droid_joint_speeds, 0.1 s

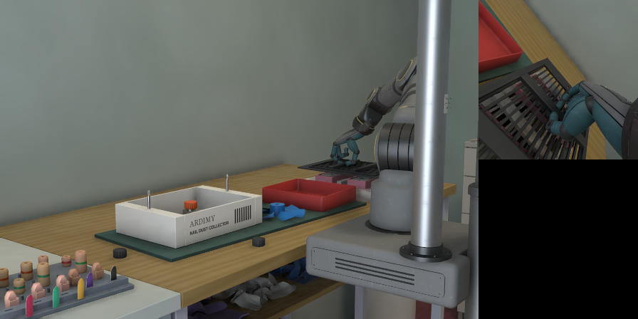R joints 78 54 39 64 1 51 -63, 440 -416 71, -2 0 -100, 100 7 -2, 4, tips 16 27 91, 15 48 92, 5 38 53. Torso joints 457. Base. Camera -517 1225 385, 63 -76 -15, -77 -63 -1

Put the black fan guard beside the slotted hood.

[0.00, 0.07, -0.01, -0.02, -0.01, -0.03, -0.04, 1.00, 0.000, 0.000, 0.000, 0.000, 0.000, 0.000, 0.000, 0.000, 0.000, 0.000, 0.000, 0.000, 0.00]
